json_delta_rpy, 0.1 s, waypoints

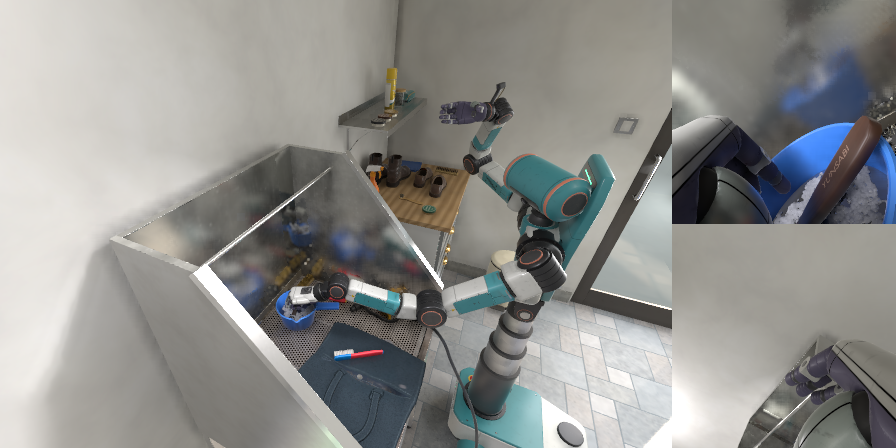R 370 -61 1549, 6 99 14, 100 -5 -7, 93, tips 15 -10 122, 21 103 119, 4 105 123, -13 105 119, -28 101 98. L 778 409 893, 36 14 -92, -87 -32 -39, 16, tips 15 -23 122, 15 -72 123, 6 -35 84, -9 -31 78, -18 -32 70. Camera 249 1097 1802, 38 -75 -54, -90 -44 -1

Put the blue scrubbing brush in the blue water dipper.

{"right": {"position": {"x": 0.2, "y": -0.5, "z": 0.3}, "rotation": {"roll": 0.0, "pitch": -0.1, "yaw": 0.0}}, "left": {"position": {"x": -0.2, "y": -0.2, "z": -0.9}, "thumb": {"thumb_x": 0.1, "thumb_y": 0.1, "thumb_z": 0.0}, "index": {"index_x": -0.2, "index_y": 0.0, "index_z": 0.0}, "middle": {"middle_x": 0.0, "middle_y": -1.0, "middle_z": 3.0}, "ring": {"ring_x": 0.1, "ring_y": 0.0, "ring_z": -0.1}, "little": {"little_x": 0.2, "little_y": -0.6, "little_z": 1.5}}}
